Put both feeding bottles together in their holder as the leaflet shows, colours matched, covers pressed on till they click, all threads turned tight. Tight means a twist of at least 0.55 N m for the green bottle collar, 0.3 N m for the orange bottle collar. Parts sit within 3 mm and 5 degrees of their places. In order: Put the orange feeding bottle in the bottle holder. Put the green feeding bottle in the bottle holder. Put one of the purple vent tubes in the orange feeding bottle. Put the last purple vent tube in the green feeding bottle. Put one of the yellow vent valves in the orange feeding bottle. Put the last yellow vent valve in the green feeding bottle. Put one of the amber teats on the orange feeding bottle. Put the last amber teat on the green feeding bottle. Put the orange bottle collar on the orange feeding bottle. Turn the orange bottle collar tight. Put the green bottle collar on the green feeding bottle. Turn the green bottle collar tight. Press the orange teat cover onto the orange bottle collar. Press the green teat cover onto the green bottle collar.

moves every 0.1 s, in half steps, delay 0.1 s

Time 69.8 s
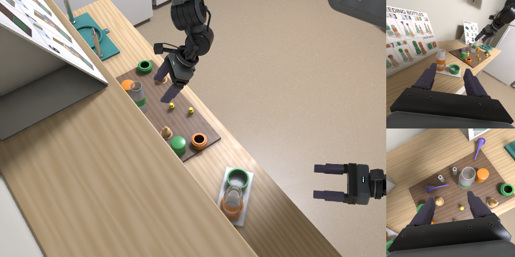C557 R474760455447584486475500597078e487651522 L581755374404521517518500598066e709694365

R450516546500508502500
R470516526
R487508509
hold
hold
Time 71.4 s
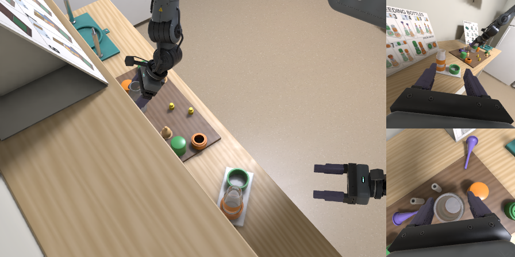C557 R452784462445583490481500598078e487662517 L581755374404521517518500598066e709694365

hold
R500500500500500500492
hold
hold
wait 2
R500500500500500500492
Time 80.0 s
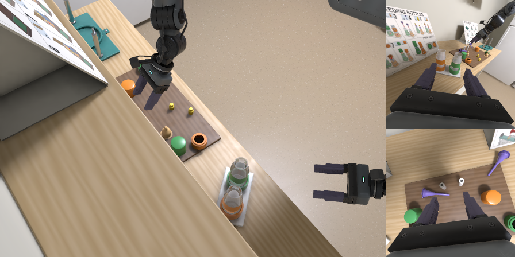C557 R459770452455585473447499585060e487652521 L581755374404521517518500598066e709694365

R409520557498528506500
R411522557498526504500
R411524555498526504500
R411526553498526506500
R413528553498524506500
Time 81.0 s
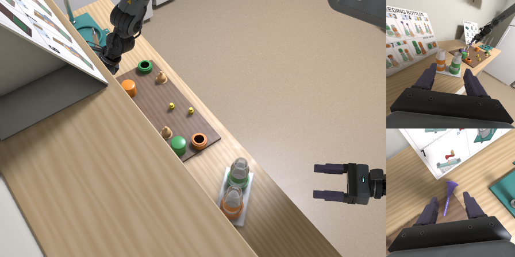C557 R412785478443581490482500598060e486665514 L581755375404521517518500598066e709694365

hold
hold
hold
R518496481502498500500
R535490463504494498500
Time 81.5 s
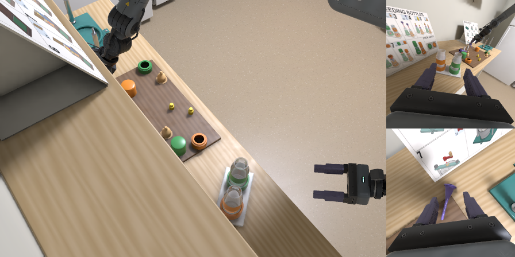C557 R411786479443581490482499598060e487668513 L581755374404521517518500598066e709694365

R551482446514478495500
R561476439527462494500
R566476431533450491500
R568478429535442489500
R570480430535438489500
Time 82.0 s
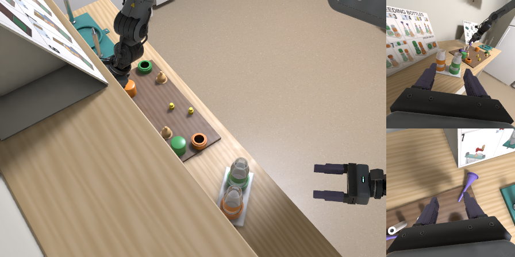C557 R427781463451587490452482586060e485663514 L581755374404521517518500598066e709694365

R570482430535438487500
R570486430531436487500
R570488428529434486500
R572492428527434486500
R572496426525434486500
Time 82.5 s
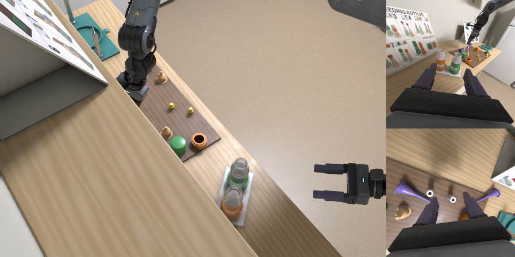C557 R447776443467594492410471533060e484664508 L581755375404521517518500598066e709694365

R572502428521434486500
R570508430519436486500e495522439
R566518433515446489500e498522434
R560522437511460491500
R540526455506478495500
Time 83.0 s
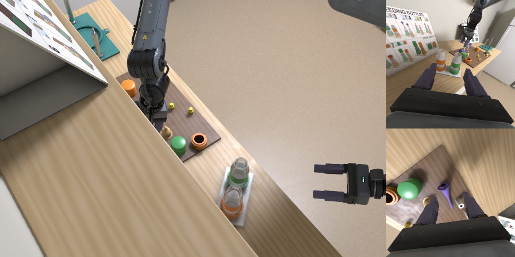C557 R466779424482598495405481474060e482670492 L581755374404521517518500598066e709694365

R520526474502492498500
R507518491500498500500
R502506498
hold
hold
R494516501
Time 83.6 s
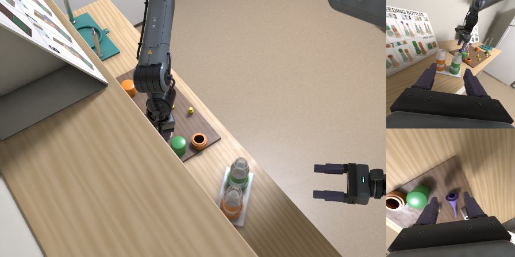C557 R470783419483599495407483467060e483674485 L581755375404521517518500598066e709694365

R488532505
R490540503
R494538499
R496532498
R496522500
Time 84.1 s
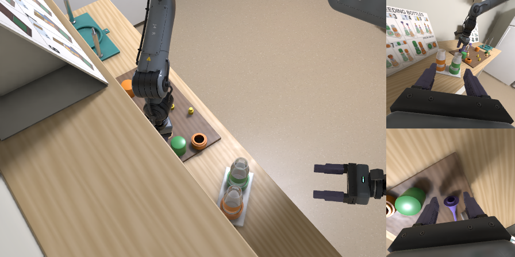C557 R468791419484599495407483467060e485678482 L581755374404521517518500598066e709694365

R496510500
hold
hold
R500500500500500500497
hold
hold
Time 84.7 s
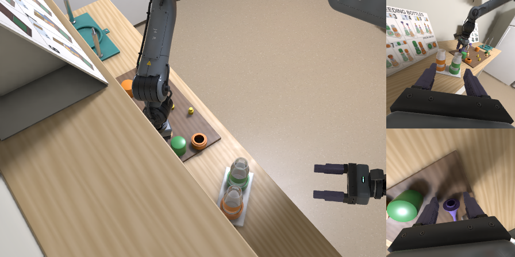C557 R468794419483598495407483467060e486679481 L581755374404521517518500598066e709694365

hold
R500500498500500500497
hold
R500500500500500500497
hold
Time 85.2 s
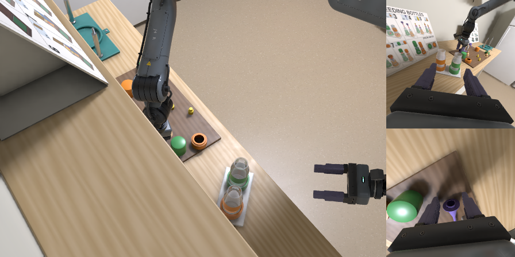C557 R468794419483599495407483467051e486679481 L581755374404521517518500598066e709694365

R500500500500500500497
hold
R500500500500500500497
hold
R500500500500500500497
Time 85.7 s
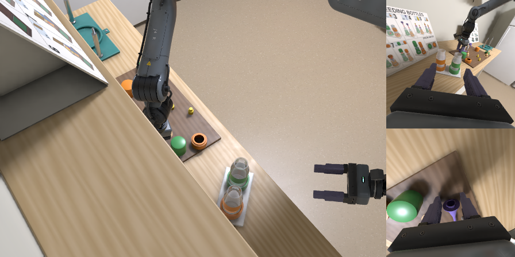C557 R468794419483598495407483467045e486679481 L581755374404521517518500598066e709694365

hold
R500500500500500500497
hold
R500500500500500500497
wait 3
R504478498498500498500
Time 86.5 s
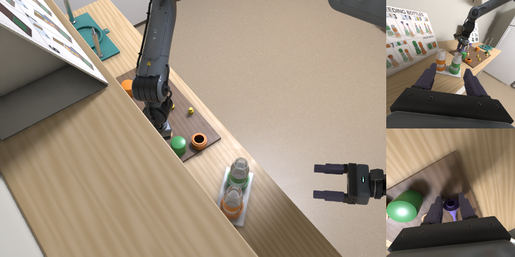C557 R467794419483598495407483467039e486679481 L581755374404521517518500598066e709694365

R511454493496500496500
R523438484487494489500
R540432473478488478500
R547436470470486471500
R547442466467484467500
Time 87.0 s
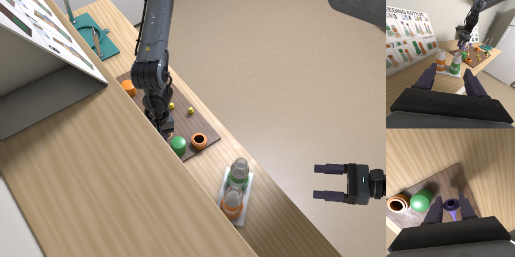C557 R473781415493599485407488464039e483673488 L581755374404521517518500598066e709694365

R549444468465482467500
R551442466462482469500
R551442466462484469500
R551442466462484469500
R549442466460484469500
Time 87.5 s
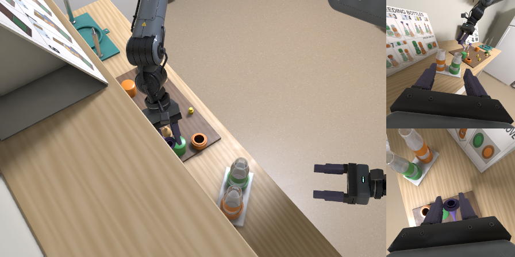C557 R487765406525586456412501452039e483667500 L581755375404521517518500598066e709694365

R551442466460484469500
R551442466460486471500
R551444466458488470500
R551444466458488470500
R551444466460488473500
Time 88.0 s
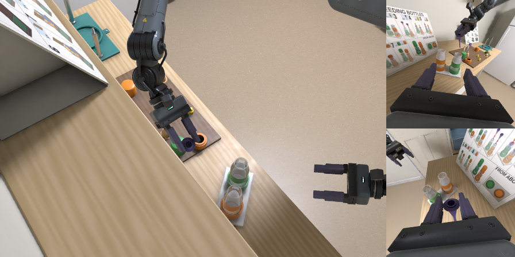C557 R501749397553554435421504439039e484667504 L581755374404521517518500598066e709694365

R553444464462490475500
R555446463464492477500
R549464464477494484500
R535482471491498493500
R517492483
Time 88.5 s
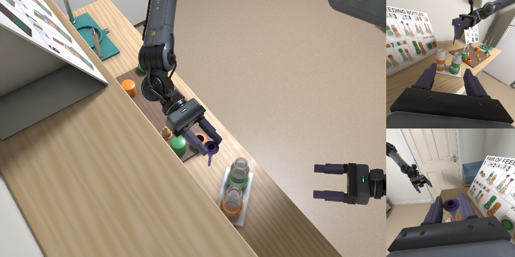C557 R515735387567519428427500432039e486675501 L581755375404521517518500598066e709694365

hold
hold
hold
R515504483
R533508465
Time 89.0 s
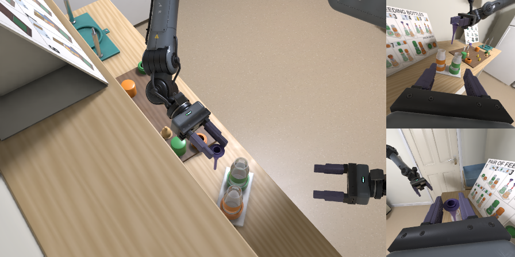C557 R517735385567518428427499432039e486676500 L581755375404521517518500598066e709694365

R544510454
R544512452
R540516457
R533522465
R520536480
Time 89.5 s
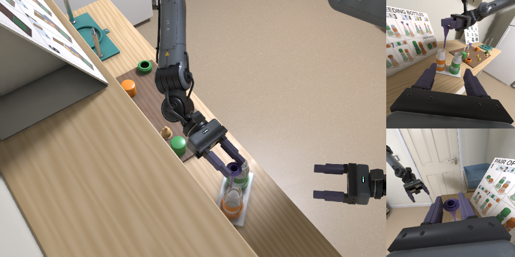C557 R529738373567517428427499432039e488683492 L581755374404521517518500598066e709694365

R507546491
R502552498
R502554500
R500554500
R500552500
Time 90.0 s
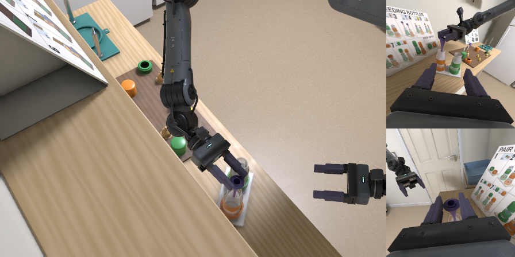C557 R531752371567517428427499432039e491690485 L581755374404521517518500598066e709694365

R500550500
R500544502
R500534500
R500522500500500500515
R500512500
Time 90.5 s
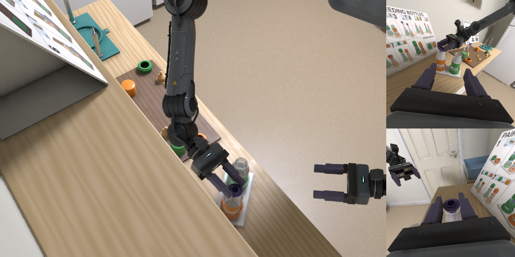C557 R531763371567517428427499432039e495696481 L581755374404521517518500598066e709694365

R500504500
hold
hold
hold
hold
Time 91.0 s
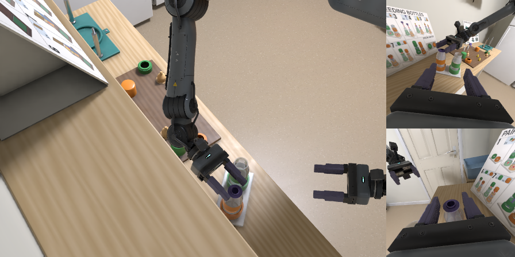C557 R531764371567517428427499432054e496697480 L581755374404521517518500598066e709694365

hold
R482494519
R461490539504500500497
R441496557512504499500
R428502566524508496500
R424508572541514491500
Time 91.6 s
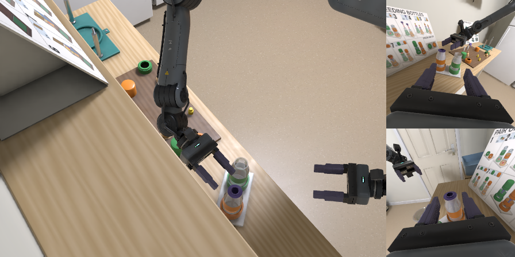C557 R521763380566522428426504433054e493692486 L581755374404521517518500598066e709694365

R422512572553522488497
R426516572559528487500
R426516570561532487497
R424516568559536489500
R424516568555538491497
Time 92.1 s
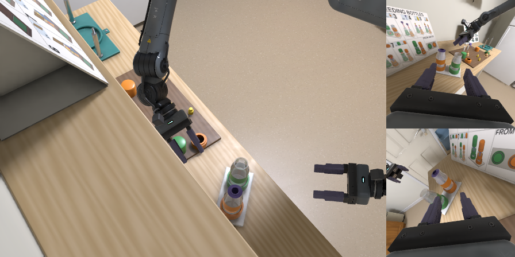C557 R500767400552552433415541467046e487678500 L581755375404521517518500598066e709694365

R426516570553542492500
R424516570553546494497
R424516570550548496500
R424514570546552498497
R424516572542554500500
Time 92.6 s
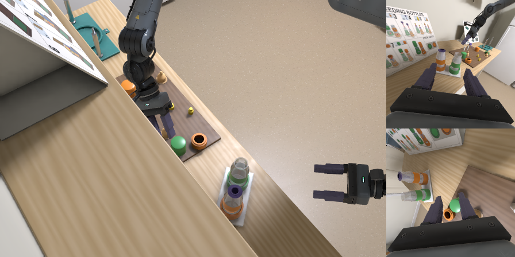C557 R478771419530580448417549528037e485668508 L581755374404521517518500598066e709694365

R424516574540556503497
R422514572538558505500
R422514570536560507497
R422514572531562511500
R424514574527562514497
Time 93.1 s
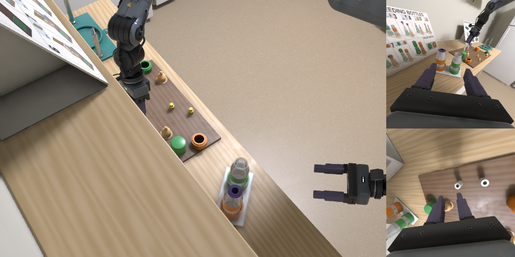C557 R457775439503596471448526581031e485663511 L581755374404521517518500598066e709694365

R422514574525564518500
R422514570522564520500
R422516572518562522500
R422518574514558523500e497514484
R424522572510544521500
